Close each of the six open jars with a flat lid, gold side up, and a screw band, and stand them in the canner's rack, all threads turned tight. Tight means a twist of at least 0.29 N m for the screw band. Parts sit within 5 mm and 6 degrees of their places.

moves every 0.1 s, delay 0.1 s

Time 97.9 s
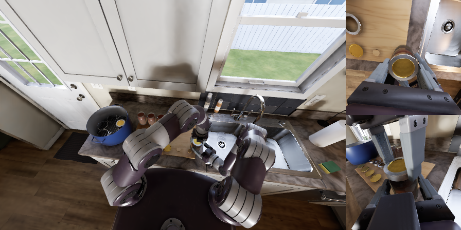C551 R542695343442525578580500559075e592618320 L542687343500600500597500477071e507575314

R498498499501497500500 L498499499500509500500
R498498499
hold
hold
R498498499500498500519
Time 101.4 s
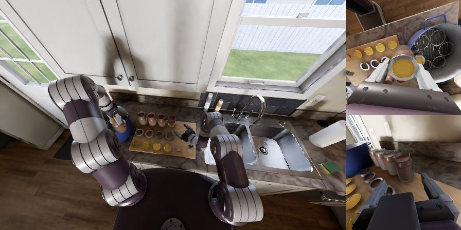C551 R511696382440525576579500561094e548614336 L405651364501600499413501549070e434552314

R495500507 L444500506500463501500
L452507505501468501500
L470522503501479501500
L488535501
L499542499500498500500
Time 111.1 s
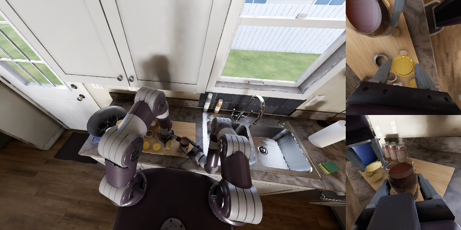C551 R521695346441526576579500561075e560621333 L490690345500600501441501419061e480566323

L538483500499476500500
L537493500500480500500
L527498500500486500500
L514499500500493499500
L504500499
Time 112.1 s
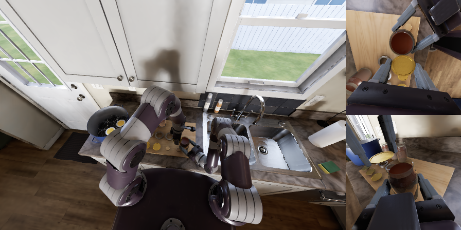C551 R521695346441526576579500561075e560621333 L509681345500600500478500403061e489563317

L527501500
L521502499
L513504499
L505505499
L501503499
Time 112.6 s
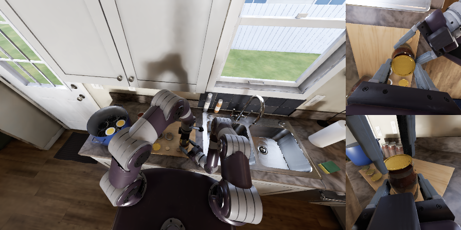C551 R521695346441526576579500561075e559621333 L520683345499600500478500403061e495567317

L499501499
L499500499501500500514
hold
hold
hold
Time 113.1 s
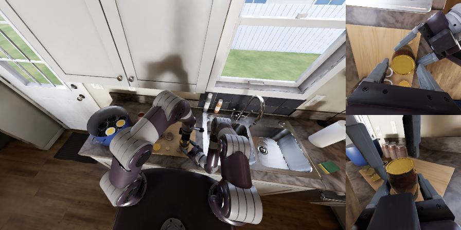C551 R521695346441526576579500561075e560621333 L521684346500600501477500403075e496568317

L498498499500499500500
L495492502500497500500
L489487507500495500503
L478491517500489500500
L467497527500483500500
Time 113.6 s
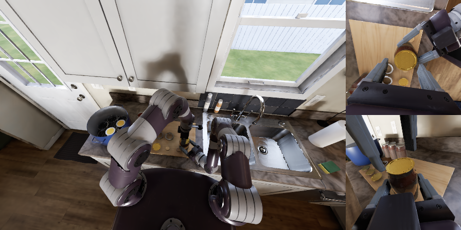C551 R521695346441526576579500561075e560621333 L519681347500600500482500402078e494565317

L461500531500481500500
L460502532500480500503
L463509530500479500500
L467518526501480501500
L478532518501483501500
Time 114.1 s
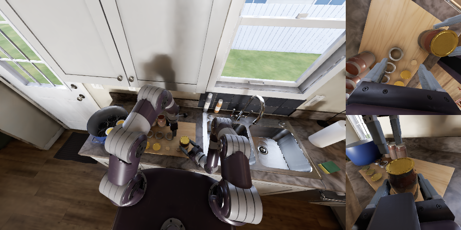C551 R521695346441526576579500561075e560621333 L498684365500600499521499402081e482568327

L488544510501486500500
L493548505501489500500
L496545502501491500500
L497535500501493500500
L498523500501495500500
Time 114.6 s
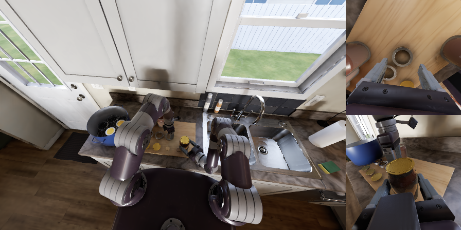C551 R521695346441526576579500561075e560621332 L493705370500600499542499409081e480587337

L499511499
hold
hold
hold
hold
L500507499
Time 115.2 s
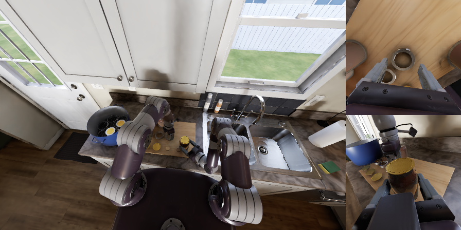C551 R521695346441526576579500561075e560621333 L492711370500600500546500411081e481592339

L501515500
L501518500
L501517499
L500513498
L500507499
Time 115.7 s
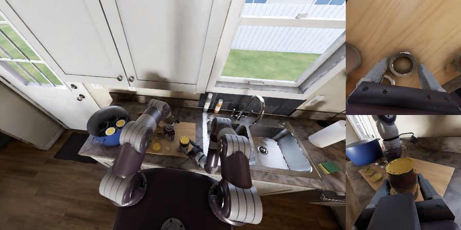C551 R521695346441526576579500561075e560621332 L493719370500600499545500411081e481599340

hold
hold
L499499499501500500496
hold
hold
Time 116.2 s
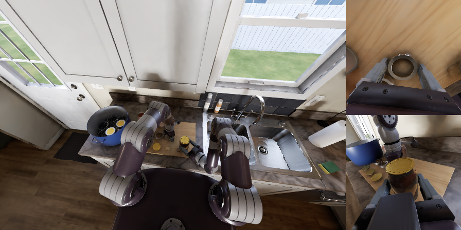C551 R521695346441526576579500561075e560621333 L493721371500600500545500411077e482601340

hold
L500499499500500500473
hold
hold
hold
L499493498
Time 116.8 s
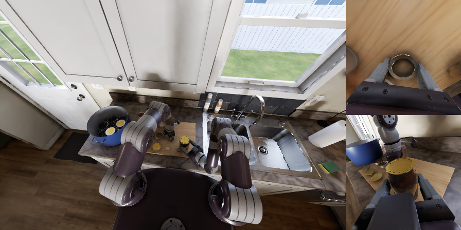C551 R521695346441526576579500561075e560621333 L493721371500600500545500411070e482601340

L499483498
L500471499
L500459499
L499452499
L499448498
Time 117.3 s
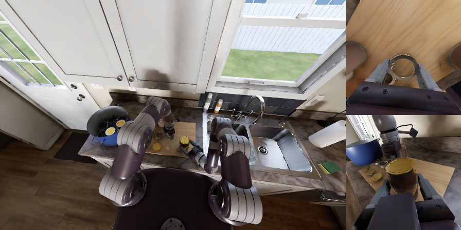C551 R521696346441526576579500561075e560621332 L493709370500600501545501411070e481590338

L501448496
L504449492
L509459481
L518475466
L524489457
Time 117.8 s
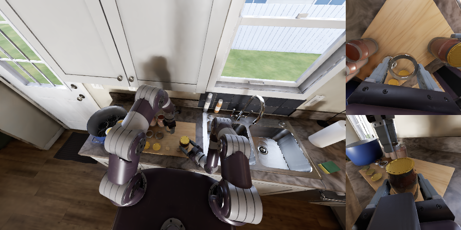C551 R521696346441526576579500561075e560621333 L495683367500600501545501411070e480569328

L525496454
L521499460
L515499471
L509500482
hold
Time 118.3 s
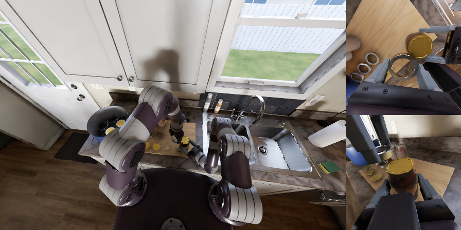C551 R521695346441526576579500561075e560621333 L506680347499600501545501411070e487562318

hold
L499499499
hold
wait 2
L499499498
hold
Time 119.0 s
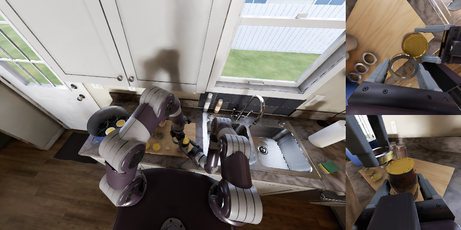C551 R521695346441526576579500561075e560621333 L507681345500600500545500411070e488562317

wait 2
L510499499
L521500500
L528500501
L529501501500500499500
L520504500
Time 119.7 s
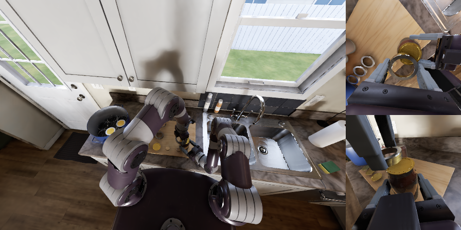C551 R521695346441526576579500561075e560621333 L513681345499600500545501411070e492564316

L509507499
L502507499
L500507499
L499506499
L499506499
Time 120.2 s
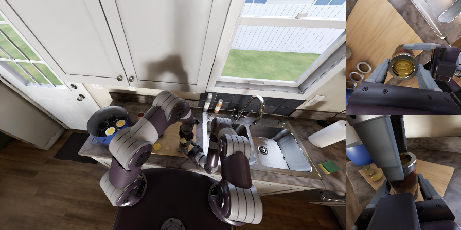C551 R521695346441526576579500561075e560621333 L521685346500600500545500411070e496568317

hold
hold
hold
L499501498500515500500
L499501498500530500500
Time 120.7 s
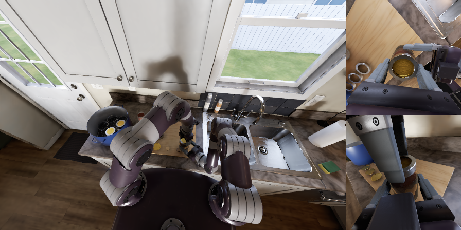C551 R521696346441527576579500561075e560621333 L521686346500600500543500410070e496569318

L499501499501541500500
L499501499501548500500
L498501499501551501500
L498501499501552501500
L499501499500552500500
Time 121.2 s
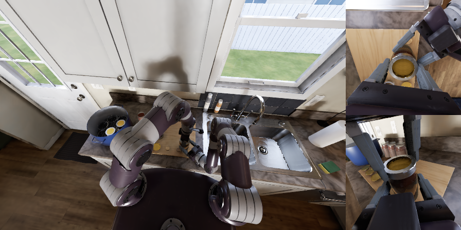C551 R521696346441527576579500561075e559621333 L521686346500600500461500408070e496569318

L499501499500552500500
L499501499501552500500
L499501499501551501500
L499501499501552501500
R499497498502499500500 L499501499500552501500
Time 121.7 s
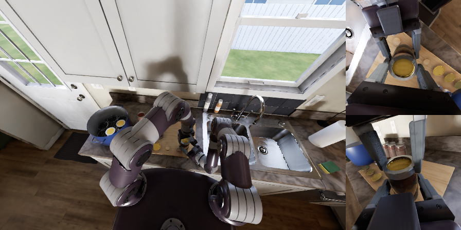C551 R521696346441526576579501561075e560621333 L521686345500600500402500481070e496569318

L499501500500552501500
L499501500501552501500
L499501500501552501500
L499501499501552501500
L499501500501552501500
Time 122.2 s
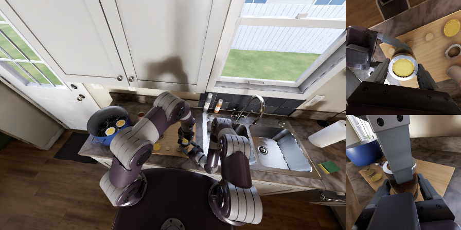C551 R521696346441526576579501561075e560621333 L520687345500600499430501571070e496570318

L499501500501552501500
L500501500501552500500
L500501500501552500500
L500501500502552500500
L500501499502552500500
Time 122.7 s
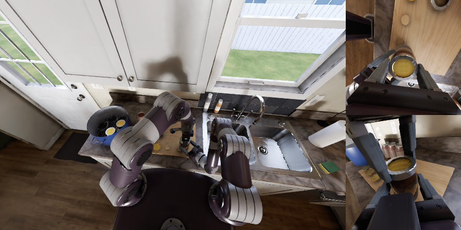C551 R521696346441526577579500561075e560621333 L520687346500600499510501599070e496570318

L500501499501552500500
L500501499501552500500
L500501500501551499500
L500501499501552499500
L500501499501552500500
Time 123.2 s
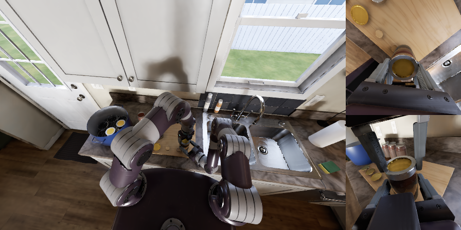C551 R521696346441526576579500561075e560621333 L520687346500600499592501539070e496570318

R499496499501500501500 L500501499501551500500
L500501499500543499500
L499501498500533499500
L499501498501519500500
hold
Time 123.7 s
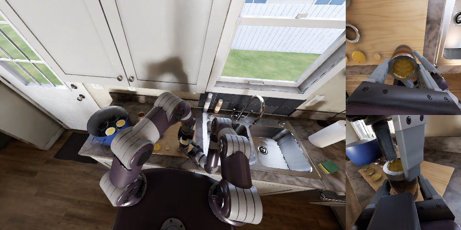C551 R521696346441527576579500561075e560621333 L521687346500600500594500466070e496570318

R499497499
L499501499500501499500
hold
hold
L499501498500500500510
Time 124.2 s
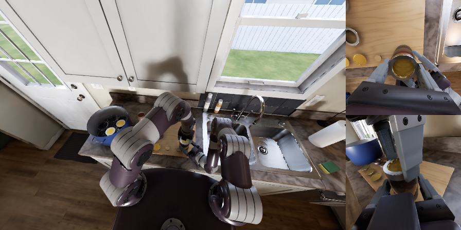C551 R521696346441526576579500561075e560621333 L521687346500600500592500461070e496570318

hold
hold
hold
R499498498 L499498499500498500500
L499498499500486500500
L499499499500472499500
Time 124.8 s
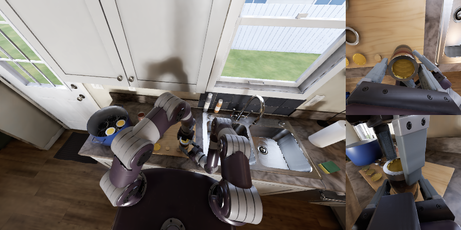C551 R521695346441526576579500561075e560621333 L521688346500600500593500462080e497570318

L499499499500461499500
L499499499500454500500
L499499499500451500500
L500499498500450500500
L499499498500450500500
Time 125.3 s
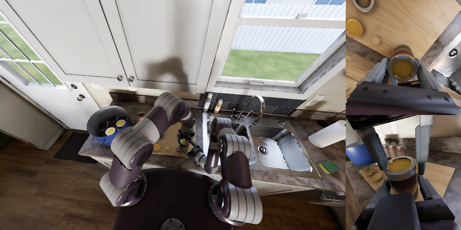C551 R521696346441526576579500561075e560621333 L521687346500600500594500535080e497570318

L499498499500451500500
L499498499500451500500
L499499499500450500500
L499499499500451500500
L499499499500451500500
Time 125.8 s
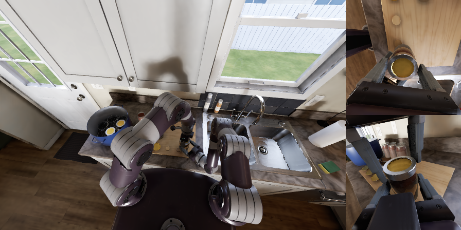C551 R521696346441526576579500561075e560621333 L521687346500600500527500596080e497570318

L499499498500451500500
L499499498500453500500
L500499499500458499500
L500499499501468499497
L499499499500483500500
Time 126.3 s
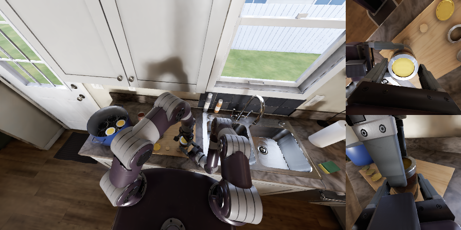C551 R521696346441526576579500561075e560621333 L521687346500600499442500581080e496570318

L499499499500495500473
L499499499500499500500
hold
hold
L499499498500503500500
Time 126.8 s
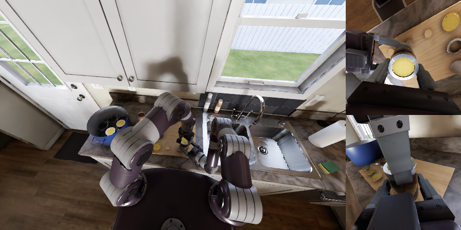C551 R521696346441526576579500561075e560621333 L521687346500600500430500571070e496570318

L499499498500514500500
L499499499500528500500
L499499499500540500500
L499499499501548500500
L499499499501551500500
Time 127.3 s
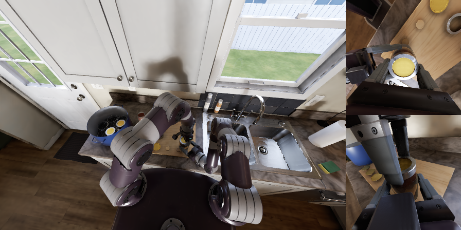C551 R521696346441526576579500561075e560621333 L521687346500600499462501593070e496570318

L499499499500552501500
L499499499500551501500
L499499499501551500500
L499499500501551500500
L499499500501551500500
